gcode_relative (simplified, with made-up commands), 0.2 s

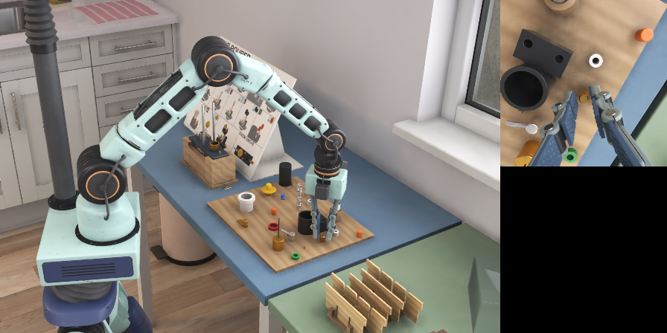R 573 69 32, 1 1 -100, 89 -45 0, 20. Base. Camera 188 -1323 1001, 12 87 -48, 99 -13 1

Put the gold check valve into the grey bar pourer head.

G91 G1 X0.0 Y0.0 Z0.0 A0.0 B0.0 C0.0 S8.2
